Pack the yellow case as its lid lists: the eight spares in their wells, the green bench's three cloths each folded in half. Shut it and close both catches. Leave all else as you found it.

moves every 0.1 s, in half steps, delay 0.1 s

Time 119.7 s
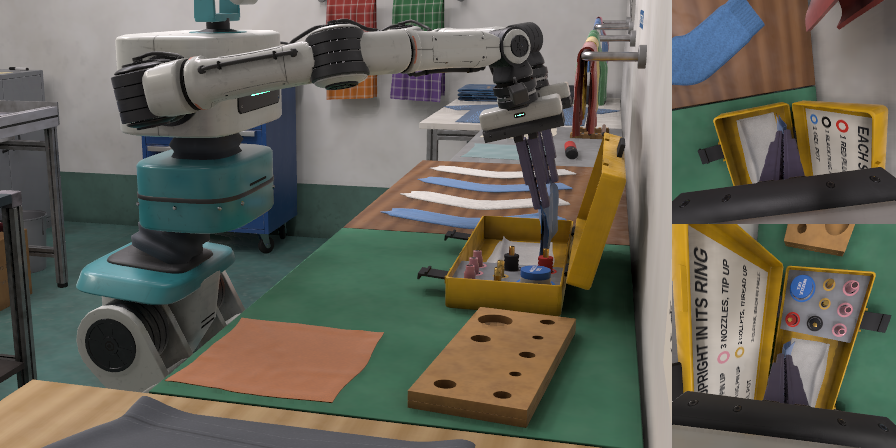C514 R583589624526597500407525527002e498525591 L599588675523596486592474472002e534529740

hold
hold
hold
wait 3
R502504499 L502506499
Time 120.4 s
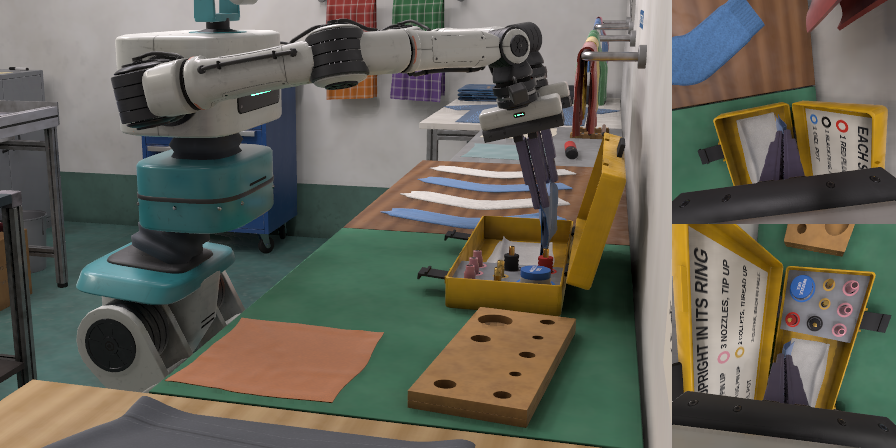C514 R583589624526597500407525527002e498525591 L599588675523596486592474472002e534529740

R506510498 L504512499
R507518496499500498500 L504520499497498500500
R506522498 L503522500
R497520503499502496500 L497520503499498496500
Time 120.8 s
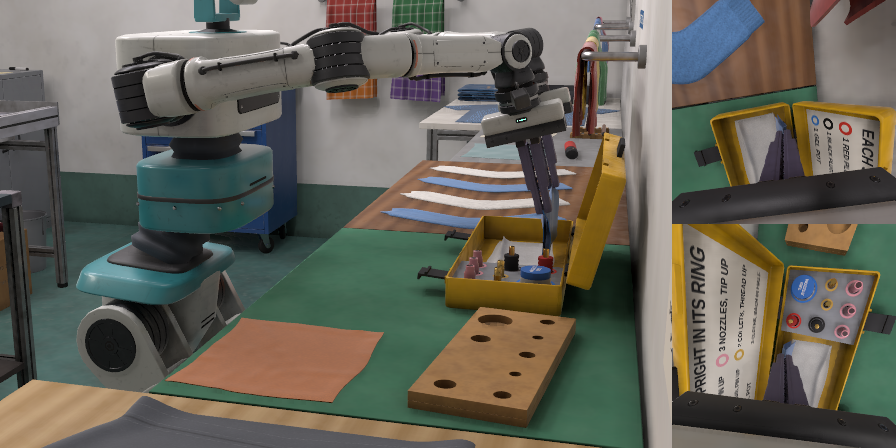C514 R584592623527596499407526527002e498527591 L600592675523596485593474473002e534531740

R488516505499502493500 L487518503500500494500
R483512505498500491500 L481514506498500494500
R480512504499498493500 L481512506498500494500
R478516506499500496500 L478516506498500494500
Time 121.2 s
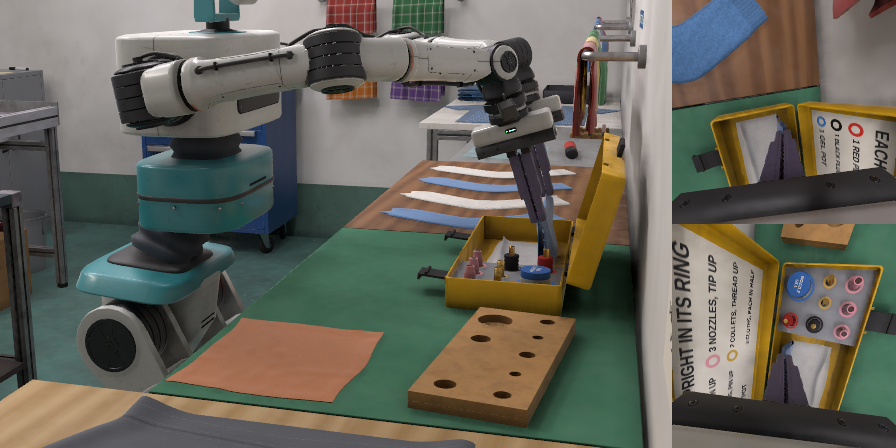C514 R581595624532595498409532527002e496526585 L596595676527595485591469473002e533532746

R478518506499500496500 L478518506498500494500
R480520507498500494500 L480520507498500494500
R481520506499500493500 L481520506498500494500
R481520506499500493500e492490485 L480520504499500493500
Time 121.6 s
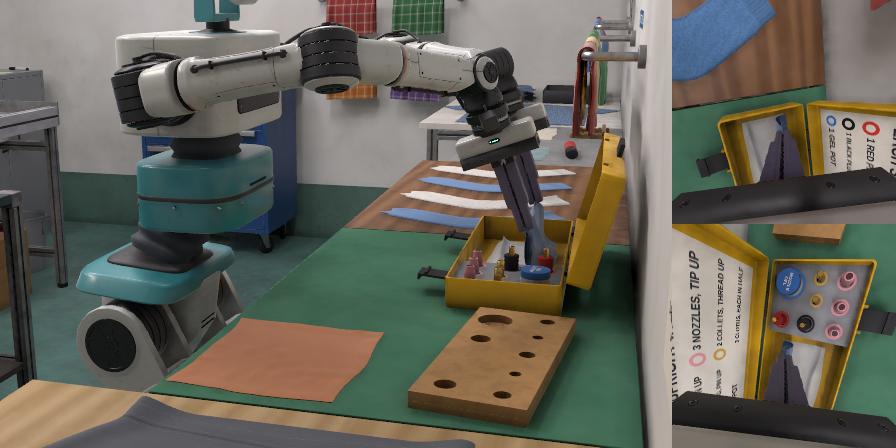C514 R576600626536593497411536527002e495525581 L592600677532593483590464474002e531534752

R480520504498500494500e491488487 L480520504498500491500
R480518507498500494500e494494490 L481520506496500493500
R481520506498500491500e495500488 L481520506498500494500
R481520503498500491500 L481520506498500494500
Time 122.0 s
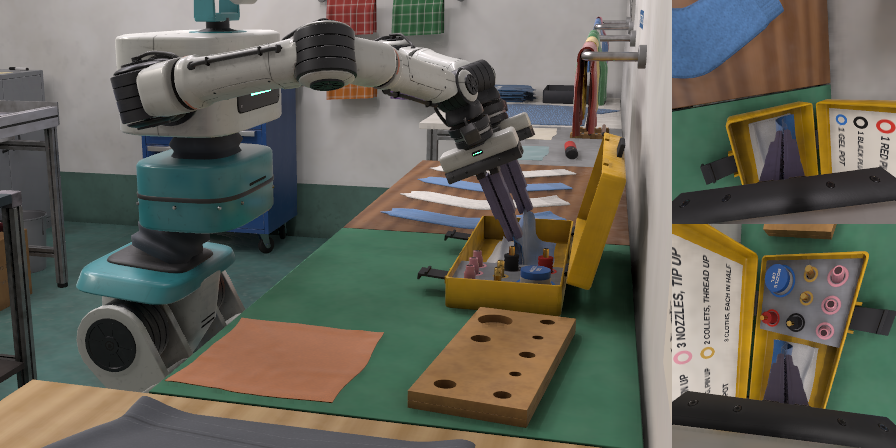C514 R572604627542591495413542526002e493524578 L587604678537591481588459475002e529536758

R481520506498500494500 L480520504499500493500
R483518507499500496500 L483518505498500494500
R484518506499500496500 L484518506499500496500
R484516503499500496500 L484516506500500497500
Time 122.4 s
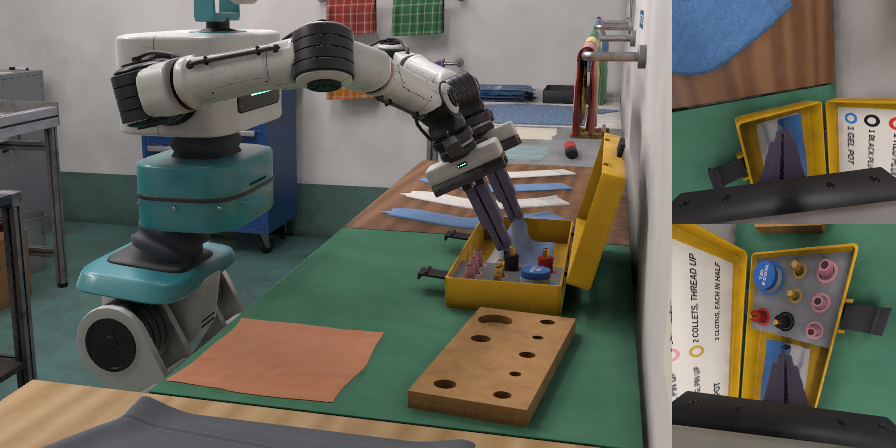C514 R568608628546589494415546525002e493524577 L584608680541589480586455476002e527538761

R484516503 L484516503499500496500
R486518505499500496500 L487516503499500496500
R486518505499500496500 L486518505499500496500
R487516503499500496500 L486516505
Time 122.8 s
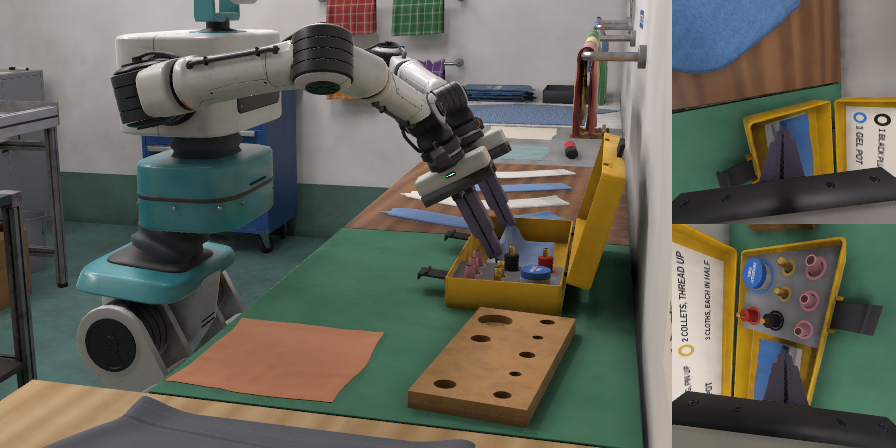C514 R565612629548587493416548525002e493525576 L580612680544587480584452476002e525540764

R489514502 L487514503497500497500
R490510504499500498500 L490510501
R493506501499500498500 L494508502500500497500
R497504500 L496504501
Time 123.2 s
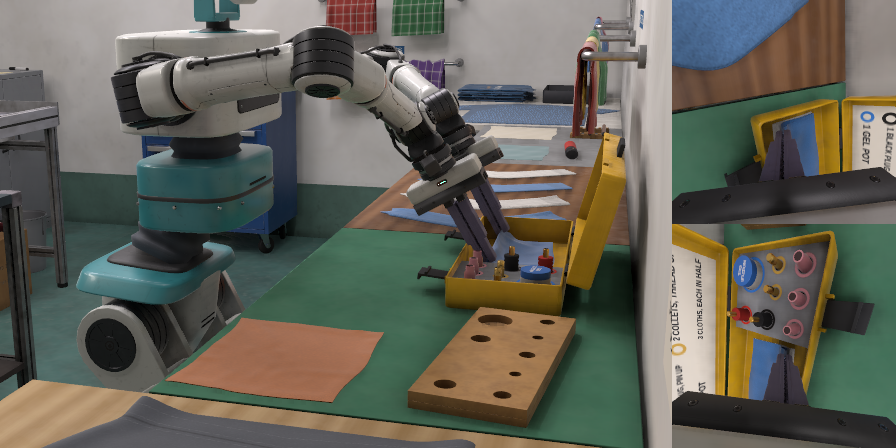C514 R563614630550586493417550525002e493526576 L578614681546586479583450476002e525541765

hold
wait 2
R498500501500500500514 L502500499500500500515
R498500501499500498511 L500500500500500500511
hold
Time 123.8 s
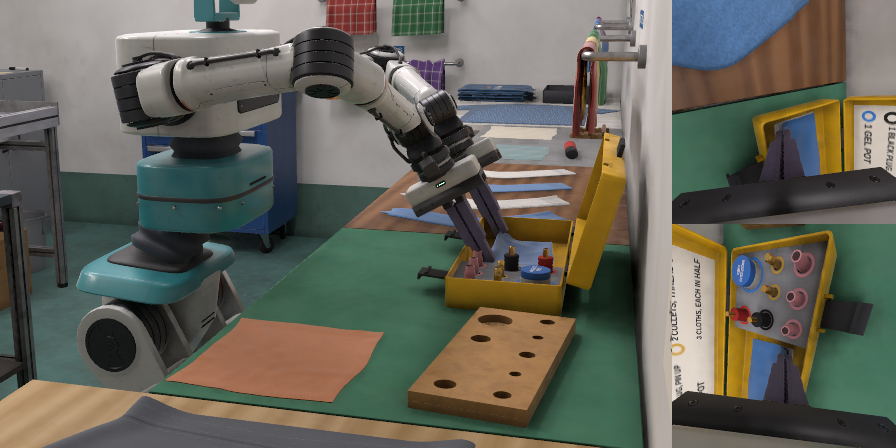C514 R563614630550586493417550525002e493526576 L578615681546586479583450476002e525541765

R500498500500500500500
R502498499
hold
hold
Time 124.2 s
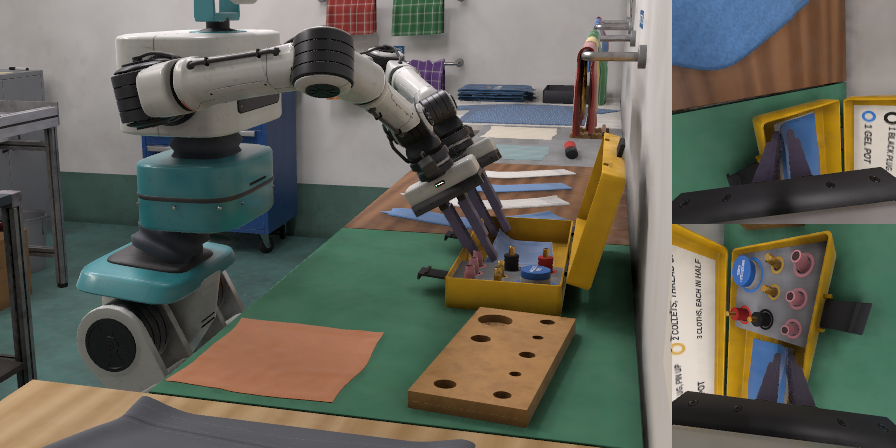C514 R563614630550586492417550525013e493526576 L578614681546586479583450476013e524541765

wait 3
R496498501 L498496501
R493494501 L496492501
R490490504 L491488502500502500500
R487488503 L487486503e497488508
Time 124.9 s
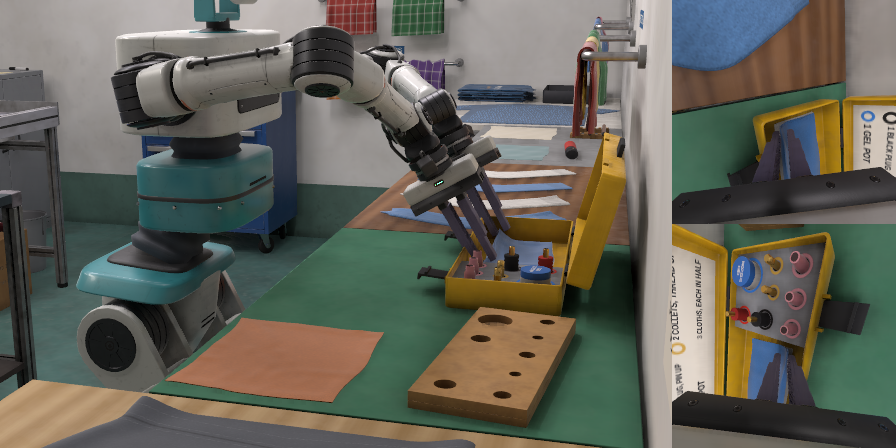C514 R562613630550586492417550525013e493525576 L577613681546586479583450476013e524541766

R484484503 L486482505e495488510
R484480503501500502500e496492495 L484480506e494488508
R484476506501500504500e493484495 L484476506501500502500
R486470505501500504500e492476497 L486470505501500504500
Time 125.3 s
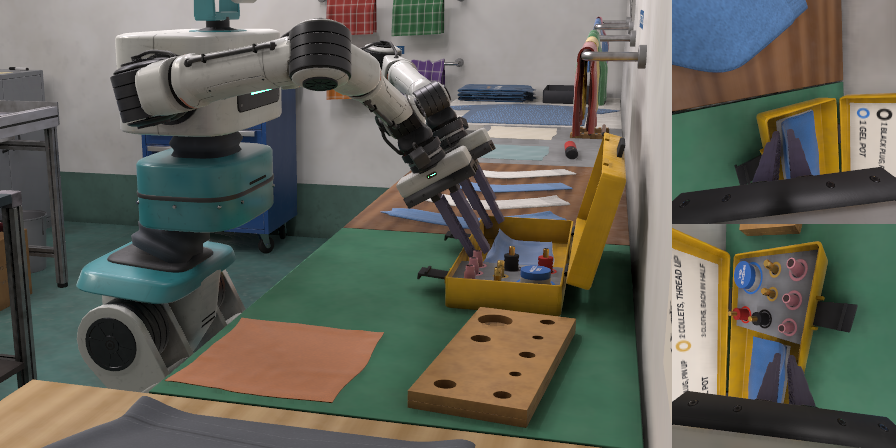C514 R558610631549587493417549525013e491522575 L574609682546586479583450475013e523538768

R484460503502500509500e489474494 L484460503502500509500
R480456502503500513500e488474492 L481456503503500513500
R467458499506500519500 L467458499506500519500
R454462496507500523500 L452462494507500523500
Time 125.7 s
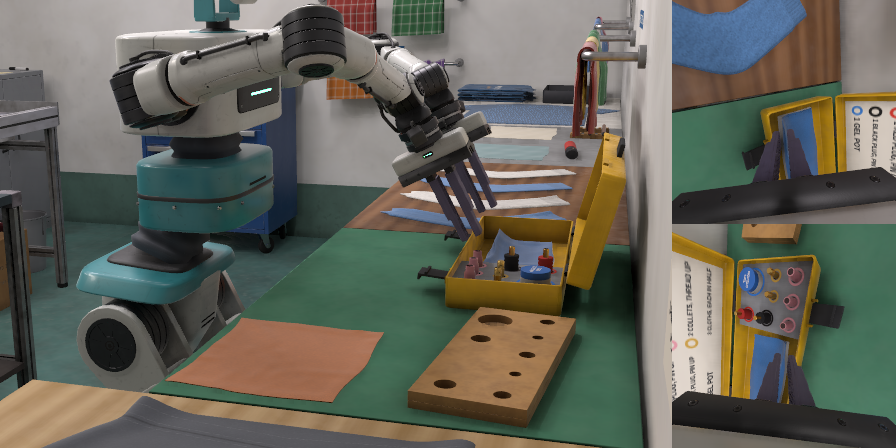C514 R554601631543590495413543526013e489517572 L570601683539590481587457474013e523533768

R444466491507500523500 L444468491508500525500
R441472491507500523500 L444472491508500525500
R454482493504500520500 L454480493507500520500
R469488495503500516500 L468486494503500513500
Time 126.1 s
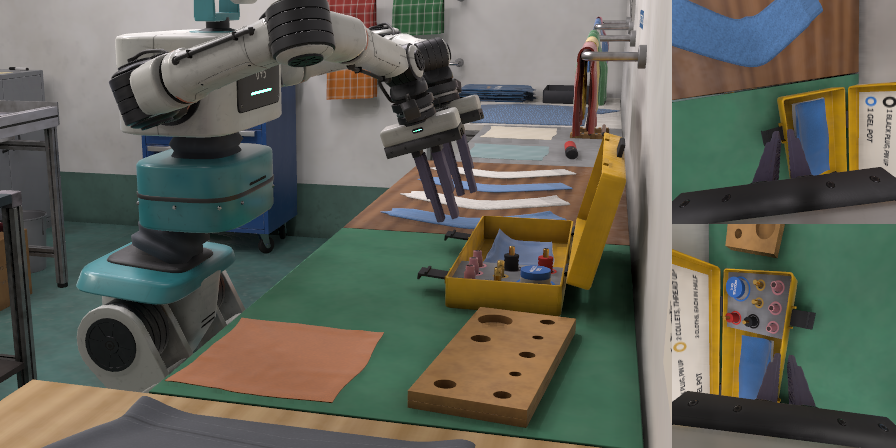C514 R542594630527596500407526528013e484514567 L558594681522596486593474472013e525529763

R485494498 L483494496501500507500
L494498500
R499500498
R500500500
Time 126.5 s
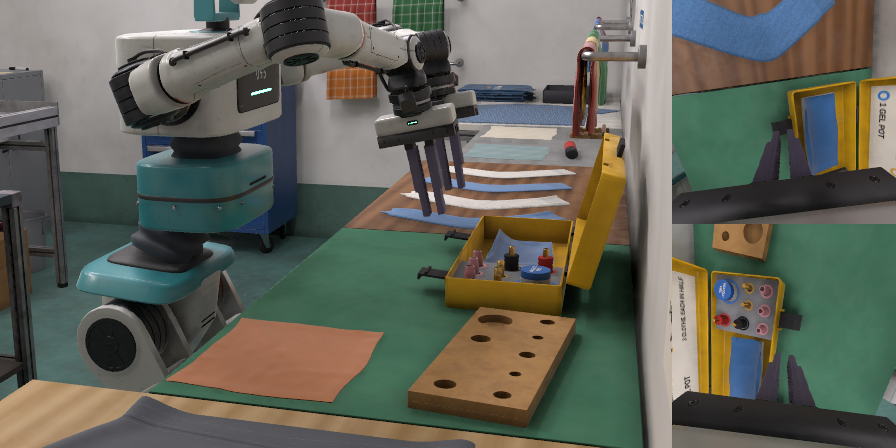C514 R539593629522598501406521528013e484514566 L555592681518598487594479472013e525529763

hold
B500500492
R500500500 B500500478
L500500497 B500500462
R499500496 B500500449
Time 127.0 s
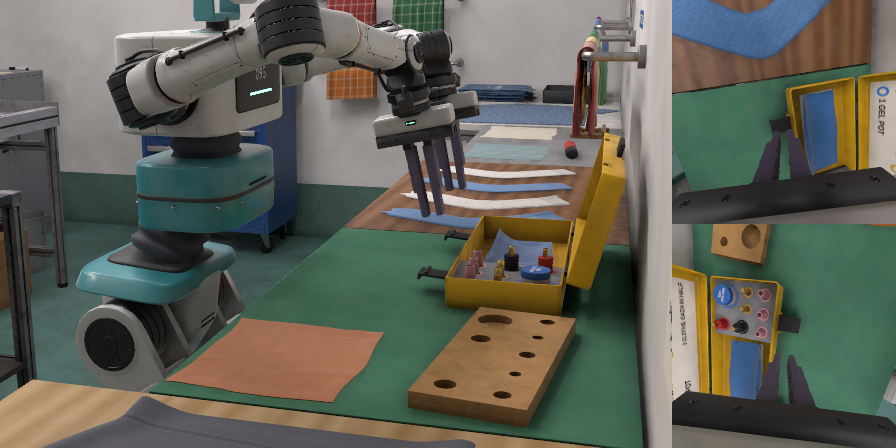C514 R537593624522598500408521532013e477514563 L555592675517597486592479468013e531529757

L500500497 B500500439
B500500432
L499500498 B500500430
B500500432
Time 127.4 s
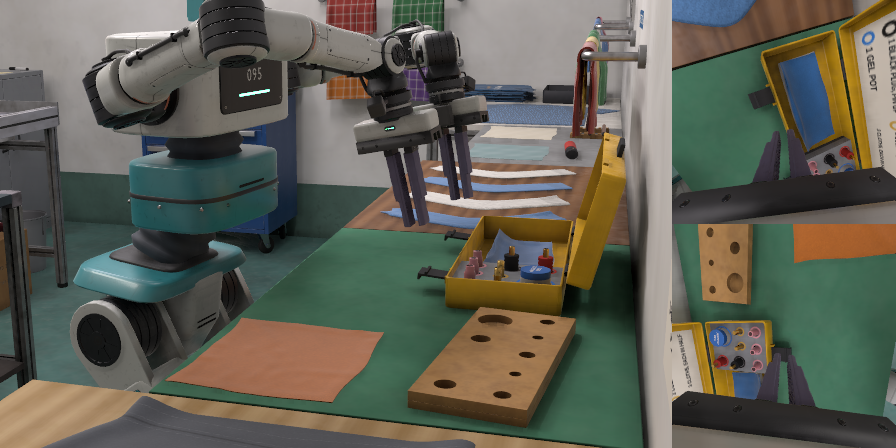C514 R526593604522598496415521549013e455514556 L554592651514598483585479451013e546529734

B500500438
B500500447
B500500460
L501500502 B500500474
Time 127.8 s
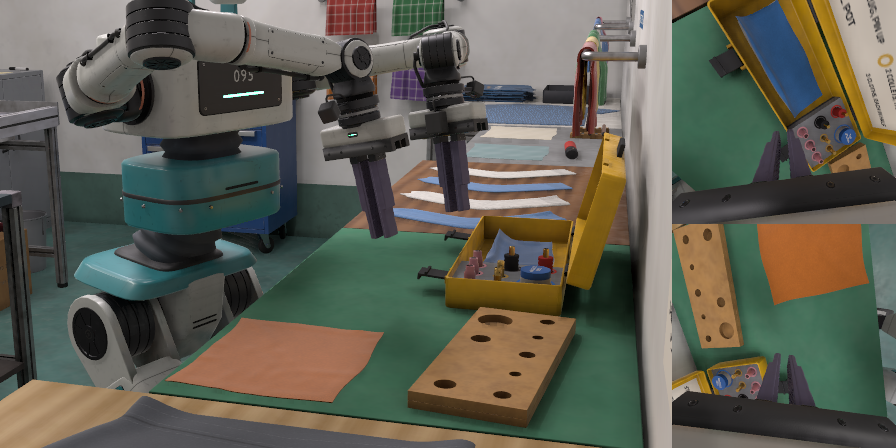C514 R513593588521597492426521563013e435514553 L548592629511598481575479437013e555529714

R501500502
R503500503 L503500503
L503500503500500500500
hold
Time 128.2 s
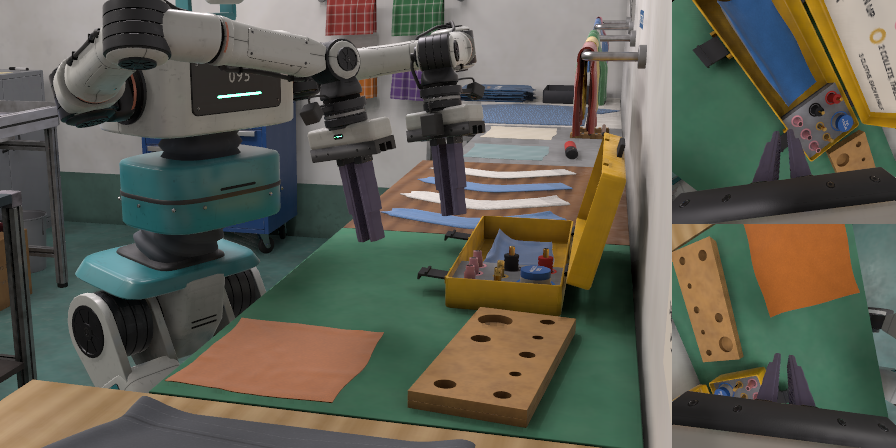C514 R511593586520598491427521565013e434514553 L547592626511598481573479435013e556529712

L499500498
hold
hold
hold
R488502481501496502517 L484502485501496502517
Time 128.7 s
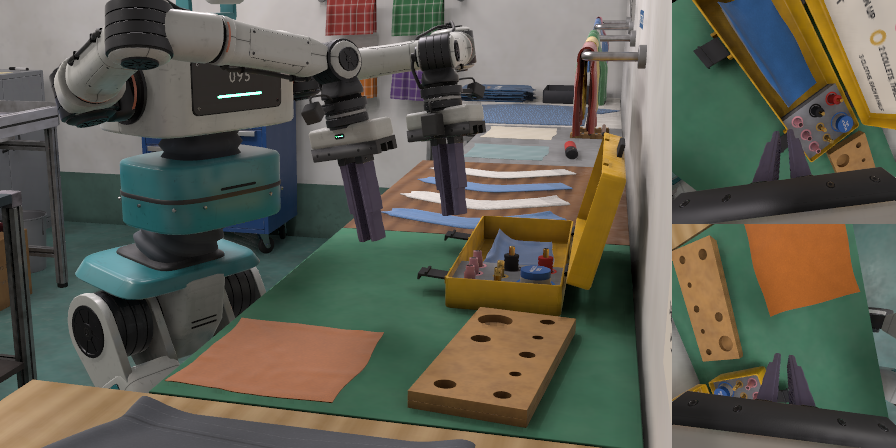C514 R511593586520598491427521565013e434514553 L547592626511598481573479435013e556529712

R477506459503494503500 L465506467503494503500
R464510435504490505500 L447508446504490505500
R457510424502486506500 L438510435502486506500
R453510419504486507500 L432512432502486506500
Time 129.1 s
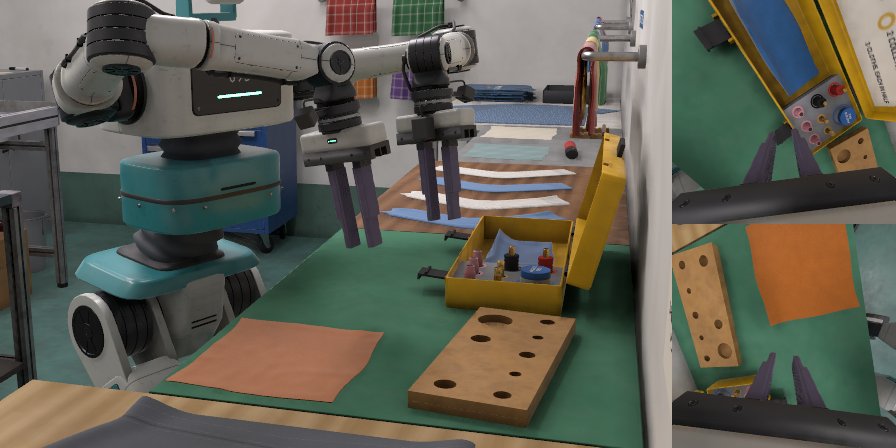C514 R505594575518598494423518561030e423518547 L538594617509598483577483439030e555528697

R454512418504488507500 L431512430504488507500
R454512415504486507500 L431510430504488507500e473496406
R453510416504486507500 L431510430502486506500e467494411
R451510418502486506500 L431510430502486506500
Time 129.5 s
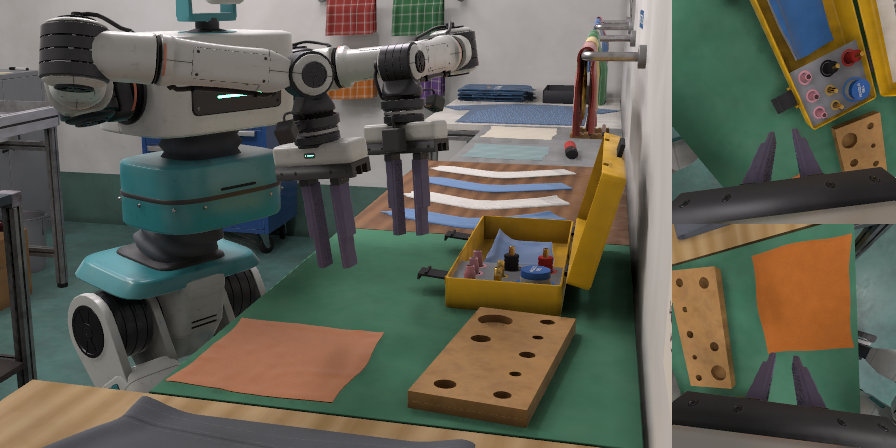C514 R495596557514599499416512553030e411522542 L523596602506599488584489447030e549527676

R454510418502486506500e461510492 L432510432502486506500
R454510418502486509500 L432510432502486506500
R454510418502488509500 L431512430501486507500
R454512418504488507500 L431512430501486507500
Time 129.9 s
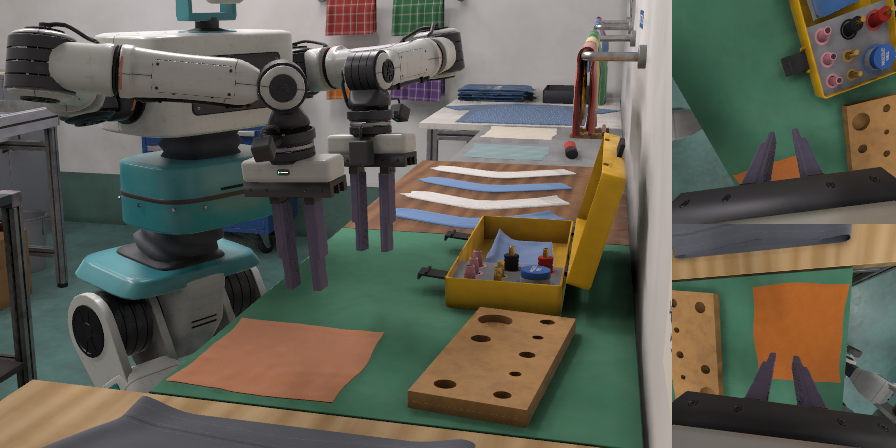C514 R485599539508600503410506544030e404525541 L508599587502600491590494456030e539529658

R454512418502486506500 L434512431502488506500
R458520425502486506500 L436520436502488506500
R462530435501488504500 L444528445501488504500
R475538453500492503500 L461538462500492503500
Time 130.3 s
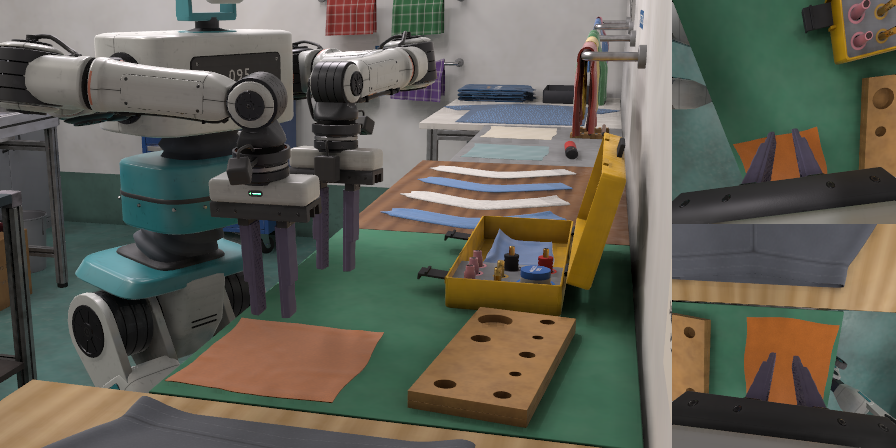C514 R475602522504600507406501535030e401529540 L493602572498600494594500465030e524533643

R484542469498496501500 L475542474498496501500
R490542482498496501500 L483544483497496500500
R491540487 L488542489
R494534490e503504500 L491532492
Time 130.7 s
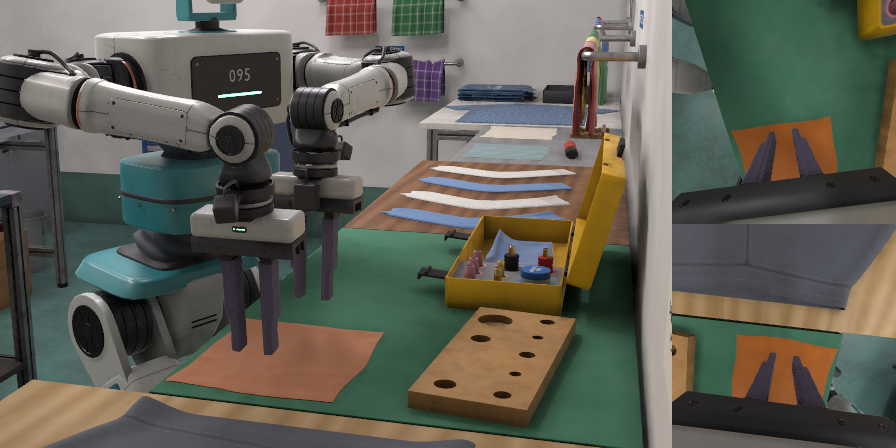C514 R471612516502600507405500531030e401534540 L488612567498600494595500469030e519538640

R496522493499498498500e502504499 L495520494500498500500
R499510496e502502499 L496510495
L499504498
hold
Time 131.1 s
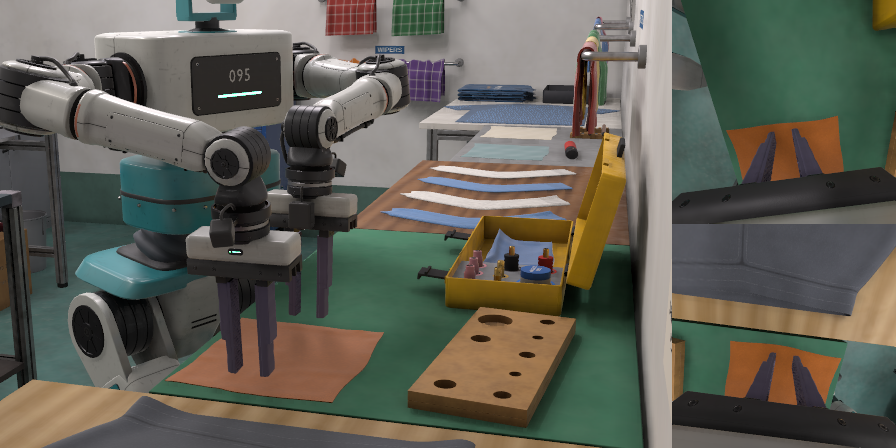C514 R470616514503600507405500530030e401534540 L487616566498600494595500470030e517540639

hold
R500502500 L500504500
R500506500 L500508500
R501512502500500503500 L502512499
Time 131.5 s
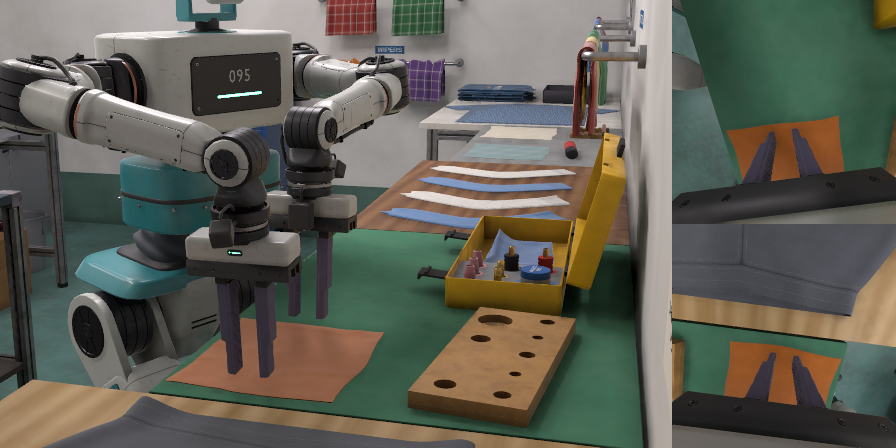C514 R470616514503600507405501530030e401534540 L487616566498600494595500470030e517541639

R501514502 L502514499
R498514501 L500514500
R497512500 L500512500497500500500
R500510500 L500510500
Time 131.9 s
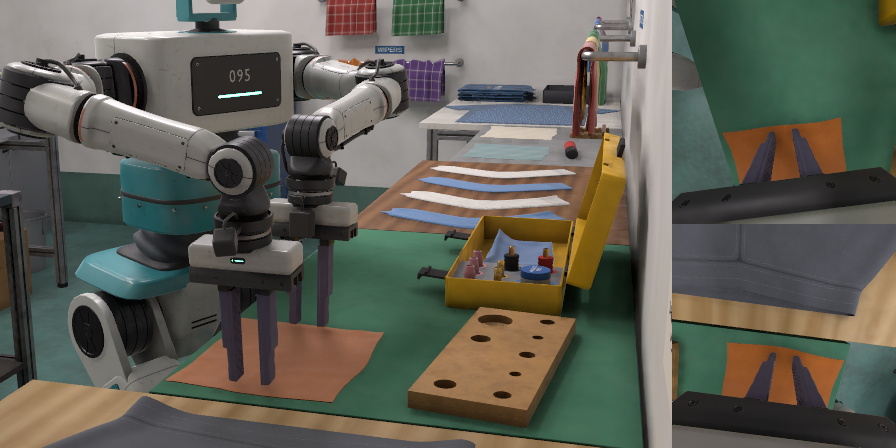C514 R470619514502600506405499530030e402535540 L487619566498600493595500470030e517542639

R501508502 L500510500
R500506500 L500506500
R500504500 L500504500
hold
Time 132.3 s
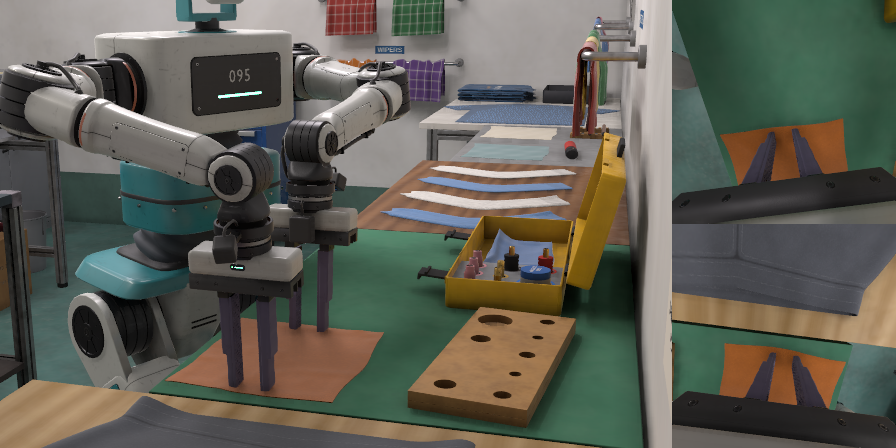C514 R470621515502600506405500530030e402536540 L487621566498600492595500470030e518543639

R500502500
hold
hold
R500502500500500500497 L500504500500500500497
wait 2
R500502500500500500497 L500504500500500500497
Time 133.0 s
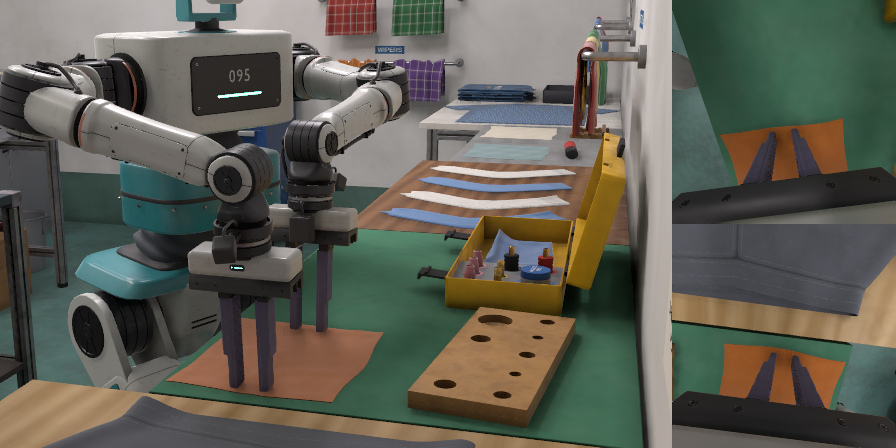C514 R470621515502600506405500530027e402536540 L487621566498600492595500470028e518543639

hold
R500502500500500500497 L500504500502500499497
hold
R499502498503500500497 L502504499500500500497
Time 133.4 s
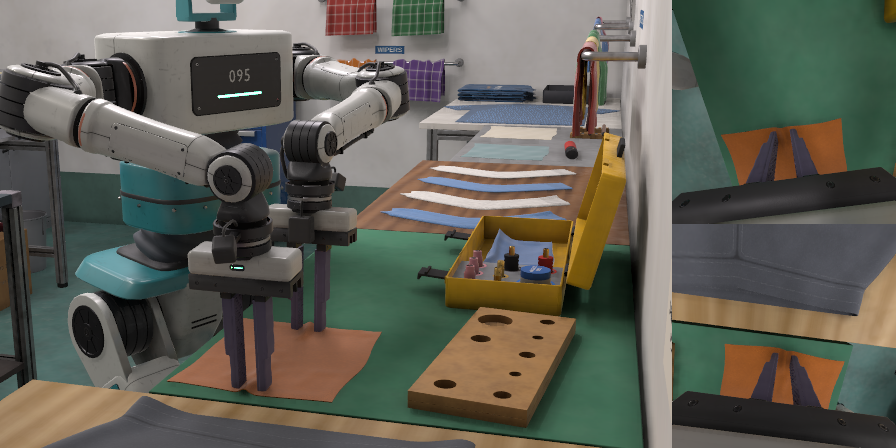C514 R470621515502600506405500530022e402536540 L487621566498600493595500470023e517543639

hold
R502502499500500500497 L503504500500500500497
hold
R500502500500500500497 L500504500500500500497
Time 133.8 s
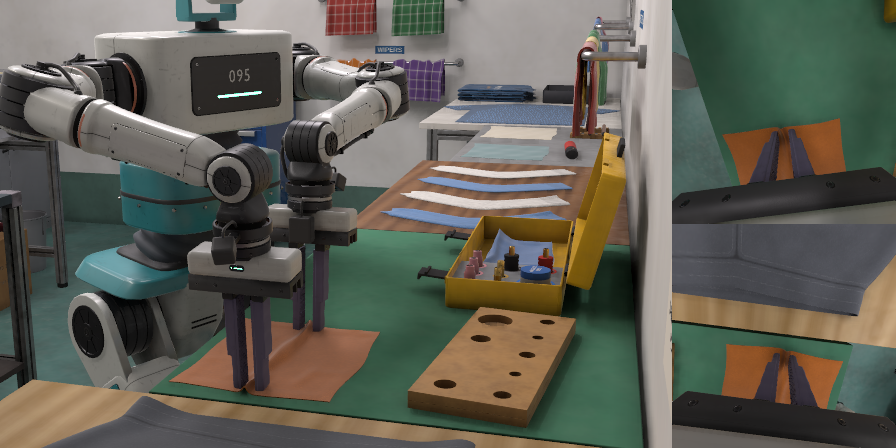C514 R470621515502600507405500530016e402536540 L487621566498600493595500470018e517543639

hold
R500502500500500500497 L500504500500500500497
hold
R500502500500500500497 L501504502500500500497
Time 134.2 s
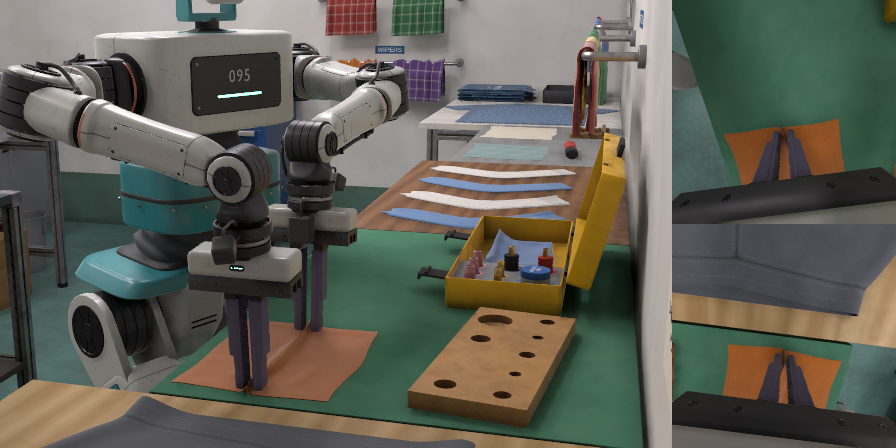C514 R470621515502600506405500530011e402536540 L487621566498600493595500470013e517543639

hold
R499502498500500500497 L503504500500500500497
hold
L500504500500500500497
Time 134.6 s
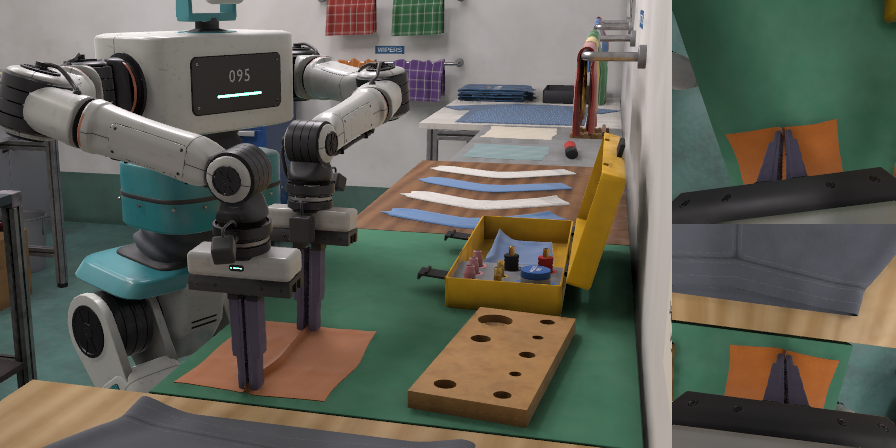C514 R470621515502600506405500530002e402536540 L487621566498600493595500470006e517543639

hold
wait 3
L501504502500500500508
hold
hold
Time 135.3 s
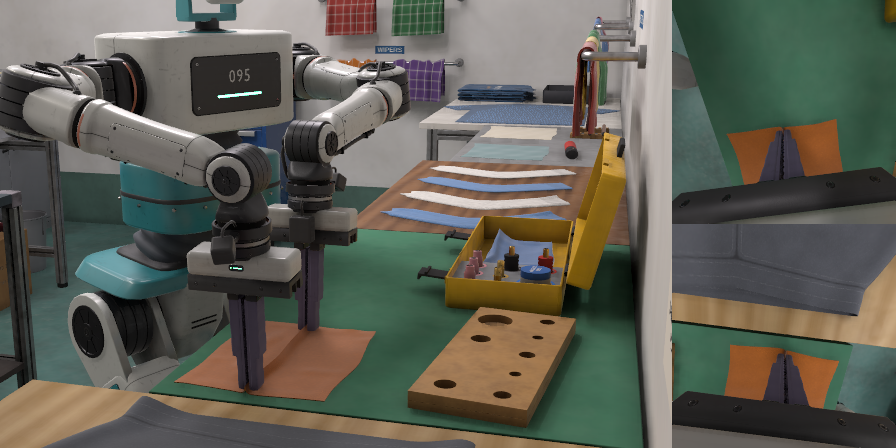C514 R470621515502600507405500530002e402536540 L487621566498600492595500470003e518543639

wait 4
R502490499500500500497 L500492500502500499492
R502476499 L500478500
R502460499 L500460500
R500450500 L500450500
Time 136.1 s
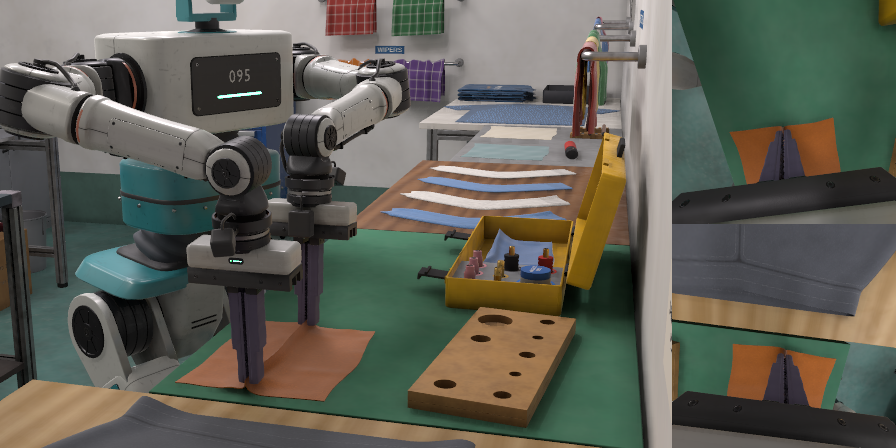C514 R470616514502600507405500530002e401534540 L487616566498600493595499470002e518540639

R500446500 L500446500
R500446500 L500448500503502500500
R501448502501500502500 L501448502
R503450503 L503448503
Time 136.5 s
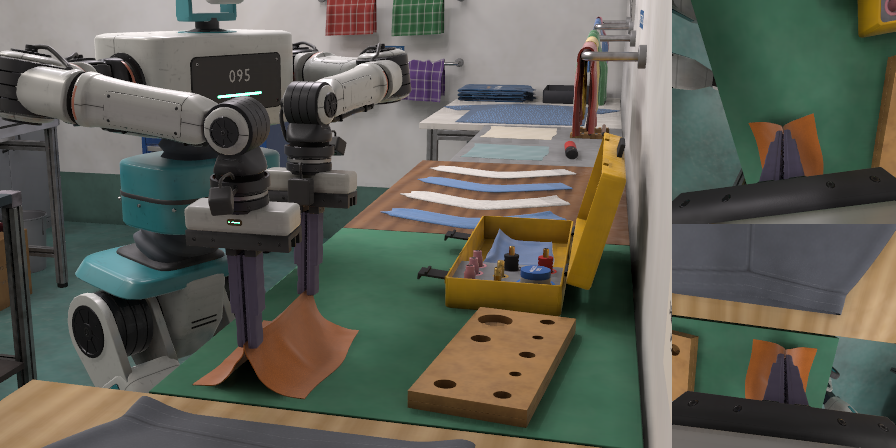C514 R470604515502600507405500530002e400530540 L487604566498600494595500469002e517534639

R505450509 L505450509
R507452520 L512452516
R513454539500506500500 L523454533502506499500
R520460557500512500500 L537460548502512499500
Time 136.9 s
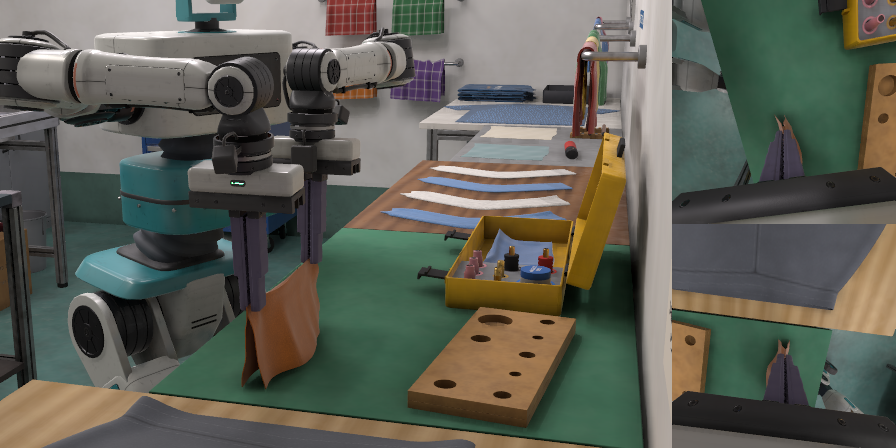C514 R472593519502600507405500532002e400526541 L490593570499600494594499467002e521528642

R525468568499514498500e501476504 L546468558500514500500
R526476575499514498500 L548476564500514500500
R526482578500514500500 L547480565502514499500
R526482578502514499500 L545482564502512499500
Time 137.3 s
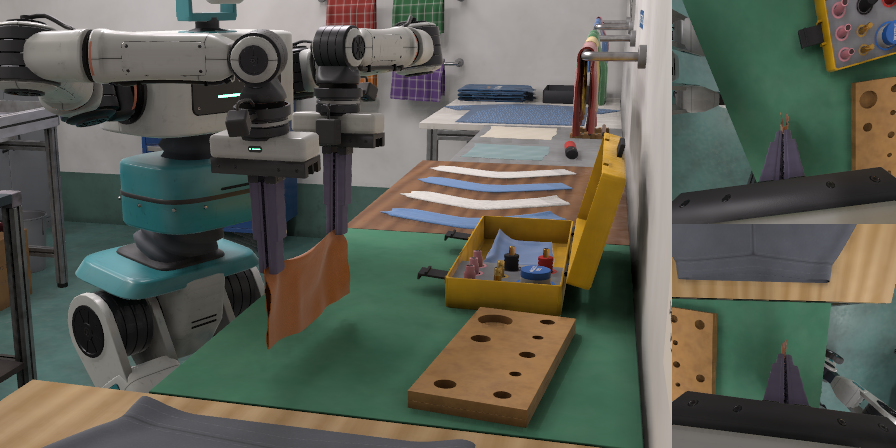C514 R478588535503600505409501542002e401521542 L500587583499600493591498458002e535525655

R526482575502514499500 L547482563502512499500
R526480575500512497500 L548482564502514499500
R526482578500512497500e524476509 L548482564502514499500
R526482578502514499500 L548480564500514500500
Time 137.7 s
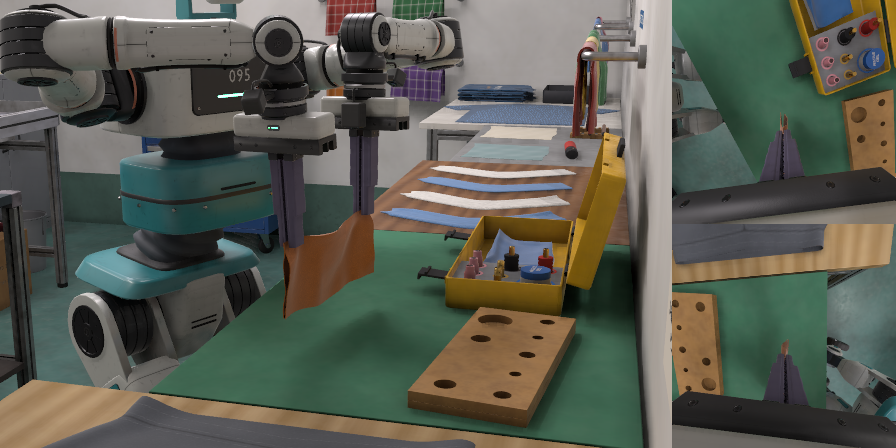C514 R484584552506600504414503551002e405517543 L510583597499600493586497449002e545523669

R526480575500514500500 L548480564500514500500
R526480575499512498500 L548480564502512499500
R526482575500512497500 L545482564502512499500
R526482575502514499500 L545482564502514499500
